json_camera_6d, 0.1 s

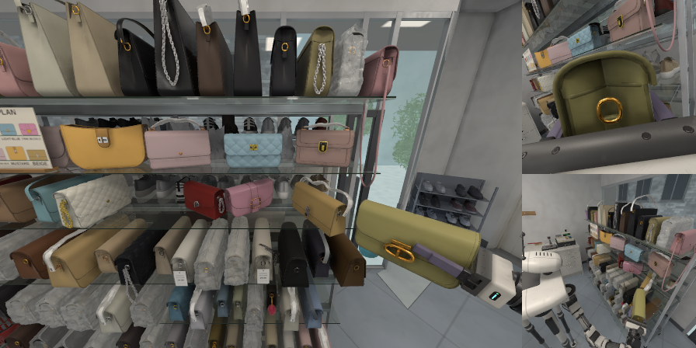R 387 160 410, -61 -39 69, 79 -18 59, 75. Base. Head 0 17. Camera 1497, 0 -96 -30
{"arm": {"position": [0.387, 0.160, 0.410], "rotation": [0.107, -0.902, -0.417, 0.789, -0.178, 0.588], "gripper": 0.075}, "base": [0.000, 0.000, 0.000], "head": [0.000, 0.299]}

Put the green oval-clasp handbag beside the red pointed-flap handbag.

{"arm": {"position": [0.386, 0.159, 0.409], "rotation": [0.110, -0.900, -0.423, 0.789, -0.179, 0.588], "gripper": 0.065}, "base": [0.000, 0.026, 0.000], "head": [0.000, 0.299]}
